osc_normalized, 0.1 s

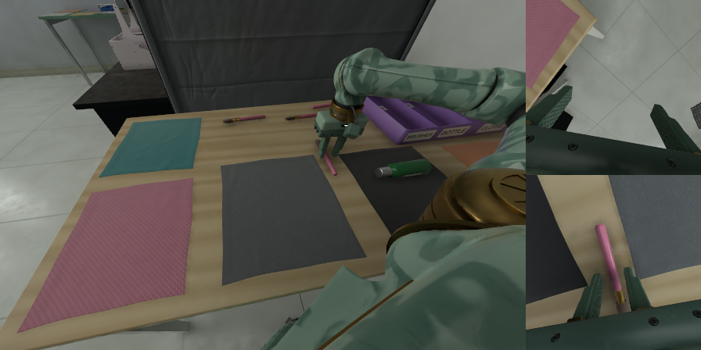R 407 -446 26, 2 0 -100, 56 83 1, 30. L 590 355 212, 0 0 -100, 0 100 0, 110. Base. Head -40 49. Camera 233 -51 370, 50 -43 -75, -65 -76 0

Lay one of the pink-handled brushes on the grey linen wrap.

[0.001, 0.000, -0.019, 0.000, 0.006, -0.002, 0.45, 0.000, 0.000, 0.000, 0.000, 0.000, 0.000, -1.00, 0.000, 0.000, 0.000, 0.000, 0.000]
